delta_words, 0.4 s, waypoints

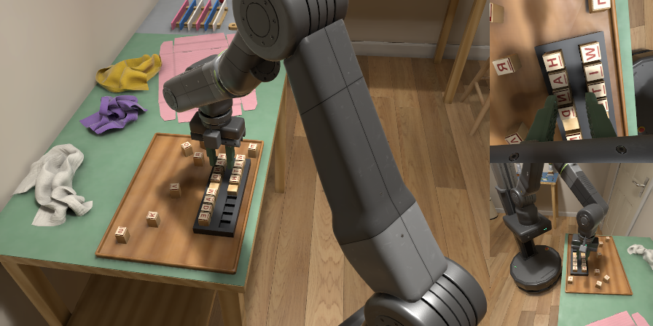R -89 680 724, 0 100 0, 95 0 -30, 32. Base. Camera 1552, -4 69 72, 100 5 0

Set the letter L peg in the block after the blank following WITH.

R left 39 down 6 away 91 cw 12
